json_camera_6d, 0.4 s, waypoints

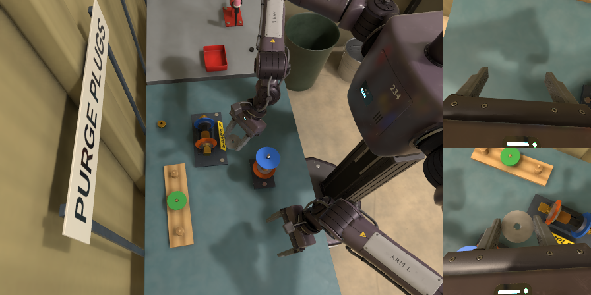R 37 -23 942, -45 67 59, -59 -72 36, 53. L 166 271 877, -50 50 71, -25 -86 44, 95. Base. Camera 1819, 1 -45 -89
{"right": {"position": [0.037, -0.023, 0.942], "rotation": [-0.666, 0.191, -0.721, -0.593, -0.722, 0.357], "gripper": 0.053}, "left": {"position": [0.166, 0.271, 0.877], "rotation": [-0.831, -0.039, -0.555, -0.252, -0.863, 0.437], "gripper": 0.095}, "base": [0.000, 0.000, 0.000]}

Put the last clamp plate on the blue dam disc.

{"right": {"position": [0.129, 0.003, 0.922], "rotation": [-0.597, 0.263, -0.758, -0.690, -0.651, 0.317], "gripper": 0.043}, "left": {"position": [0.166, 0.277, 0.877], "rotation": [-0.830, -0.031, -0.557, -0.260, -0.863, 0.434], "gripper": 0.095}, "base": [0.000, 0.000, 0.000]}
